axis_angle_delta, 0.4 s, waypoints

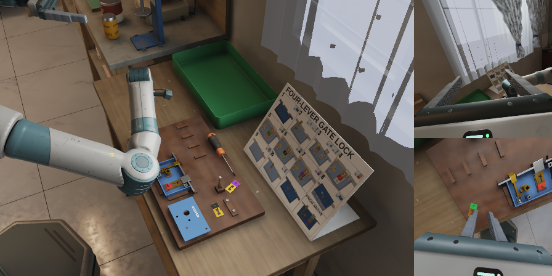R 553 -299 78, 0 1 -100, -83 -55 0, 31. L 557 -101 512, 56 -83 -7, -83 -55 -12, 128. Base. Camera -51 -1135 1125, 51 47 -72, 67 -74 0

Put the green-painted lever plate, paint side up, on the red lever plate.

right position: 1.7 4.8 -0.8; rotation: 0.00 0.01 -1.00 7.5
left position: 0.0 0.1 0.0; rotation: 0.01 0.91 -0.41 0.1
base: 0.0 0.0 0.0
